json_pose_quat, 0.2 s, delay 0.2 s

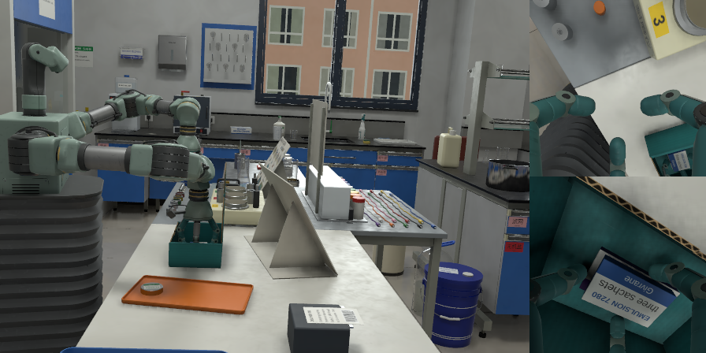R 496 -102 882, 0 0 -100, 20 98 0, 75, tips 0 -45 146, 40 22 146, -40 23 146. L 500 271 1038, 0 0 -100, 100 -8 0, 52, tips 0 34 135, 29 -17 135, -29 -17 135. Base. Camera 278 -1675 1389, 25 95 -17, 97 -25 5
{"right": {"position": [0.496, -0.102, 0.882], "rotation": [0.002, 0.102, 0.995, 0.000], "gripper": 0.075, "thumb": [0.000, -0.045, 0.146], "index": [0.040, 0.022, 0.146], "middle": [-0.040, 0.023, 0.146]}, "left": {"position": [0.500, 0.271, 1.038], "rotation": [0.000, -0.735, -0.678, 0.001], "gripper": 0.052, "thumb": [0.000, 0.034, 0.135], "index": [0.029, -0.017, 0.135], "middle": [-0.029, -0.017, 0.135]}, "base": [0.000, 0.000, 0.000]}

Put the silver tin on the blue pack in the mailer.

{"right": {"position": [0.496, -0.102, 0.909], "gripper": 0.080, "thumb": [0.000, -0.048, 0.147], "index": [0.042, 0.024, 0.147], "middle": [-0.041, 0.024, 0.147]}, "left": {"position": [0.501, 0.271, 1.038], "middle": [-0.029, -0.016, 0.135]}}
